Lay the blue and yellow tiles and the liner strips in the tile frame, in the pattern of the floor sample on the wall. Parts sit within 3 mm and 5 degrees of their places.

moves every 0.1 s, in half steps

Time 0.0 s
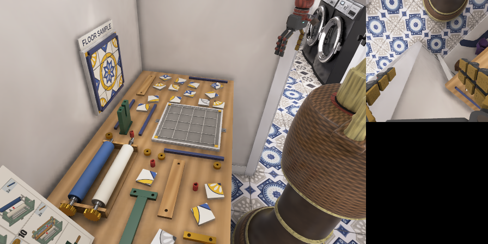C539 R630603527500600500417500445132e637458455

R499496497
B501500504
B504500513
B507499526
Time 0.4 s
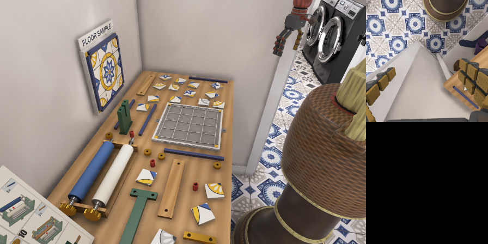C539 R628603527500600500418500443132e636458455

B510499540
B514499552
B517499562
B519498569
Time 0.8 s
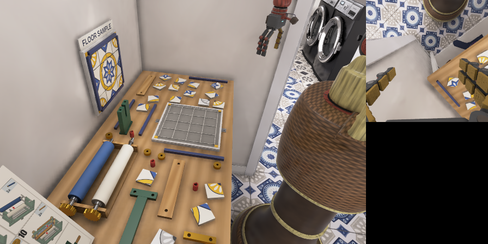C539 R602603528500600500428500430132e624458458

B520498574
B521499577
B521499578
B520499576
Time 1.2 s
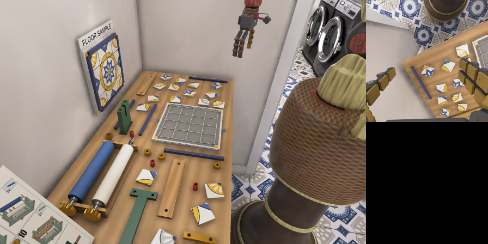C539 R572603523500600500443500418132e606458459

B519499571
B517499563
B515499553
B512499542
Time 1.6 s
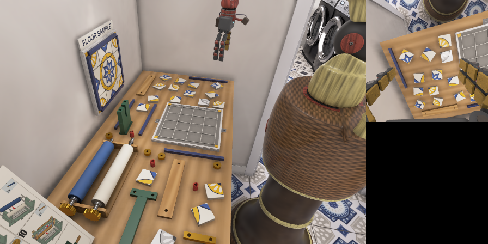C539 R543603512500600500461500408132e591458456

B508499530
B504499517
hold
hold
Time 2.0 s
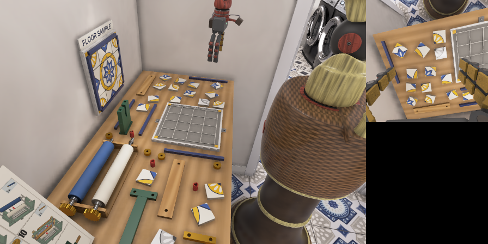C539 R538603509500600500465500406132e586458454

hold
hold
hold
hold
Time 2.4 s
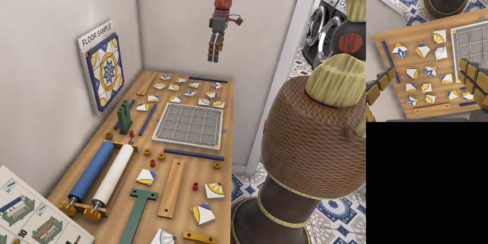C539 R538603509500600500465500406132e586458455

hold
hold
R506504507500506500460
R508516517500512500460
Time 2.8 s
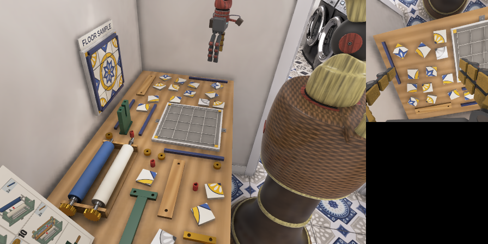C539 R538604510500600500463500407132e586458455

R512538530500518500460
R516556541500524500500
R521572550500530500500
R521578554502532501460
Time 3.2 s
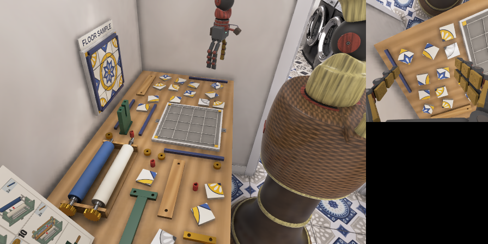C539 R541617520500600499446499416114e582466465

R523582555502532501460
R522582552502532501460
R523584550503532499466
R521582550504532500500
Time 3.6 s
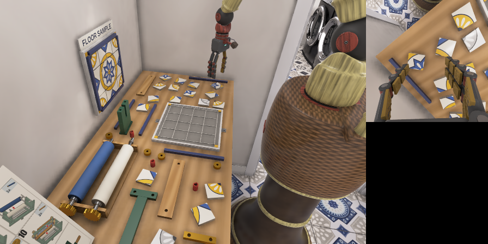C539 R545633530500600499430499429082e579479479

R519578544502530501500
R517568539502524501500
R511550527502516501500
R506530516504510500500
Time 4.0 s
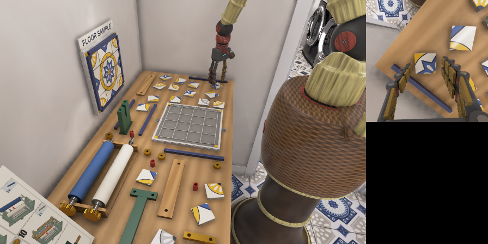C539 R548649539500600499418499443067e578492490

R504512506
hold
hold
hold
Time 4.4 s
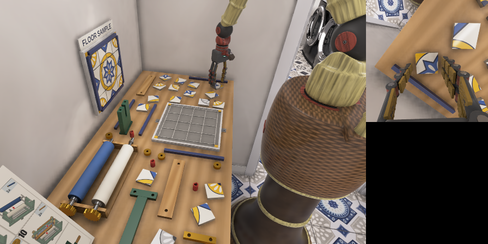C539 R549651540500600500417500444067e578493490

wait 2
R500494496
hold
R502494496
hold
